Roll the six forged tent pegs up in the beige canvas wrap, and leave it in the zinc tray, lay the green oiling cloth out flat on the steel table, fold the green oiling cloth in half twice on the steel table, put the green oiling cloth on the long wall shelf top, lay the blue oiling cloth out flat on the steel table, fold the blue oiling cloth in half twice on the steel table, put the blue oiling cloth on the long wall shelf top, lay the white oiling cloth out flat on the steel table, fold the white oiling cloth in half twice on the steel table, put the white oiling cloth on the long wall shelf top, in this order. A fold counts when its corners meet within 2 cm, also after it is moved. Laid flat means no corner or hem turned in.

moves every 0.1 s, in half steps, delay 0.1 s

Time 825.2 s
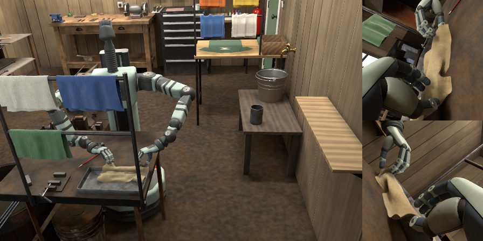C528 R397739584552570450557429460012t513528604i518553605m503553604r489552602e321671624 L440739579469587462587541525022t513477604i518443605m503442605r489444602e502680662

R498502504496508505500t499498502i500498501m500497501r500499500 L497502502500502475500t500497500i500502500r500502500
R498502504495508503500t499496502 L497502502500504475500t501490497i500506498m500503499r500503500
R498500504497506502500t500501500i500499500m500500501r500498500 L497502502501502477500t500500501i500502500m500502500r500502500
R496500505499504503500t501512496i500494498m500497499r500495500 L497500502500502484500t499503501r500502500
Rt500502500i500497500m500498500r500498500 L498500504t500495499i500503500m500502500r500502500
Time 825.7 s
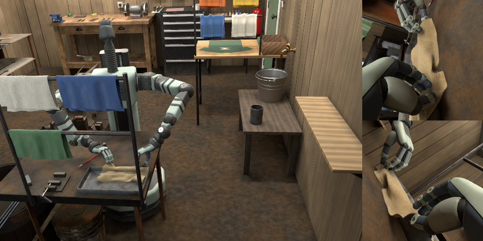C528 R397739585546570445557429458007t513530604i518550605m503550605r489549602e322672624 L439740579489592462595521523011t513470603i518448604m503446605r489448602e499673658

R498500504t500503499i500498499m500498499r500497500 L499500503501500497500t502481492i499511496m500506498r500503500
Rt501511495i499493497m500496498r500497500 Lt503475489i499514495m500508498
R497502502t503522489i499487494m500493497 L501498502m500506498r500503500
R497502502501500502500 L502500503501500497500t502488494i500510496
Lt502489494i500512495m500503499r500503500
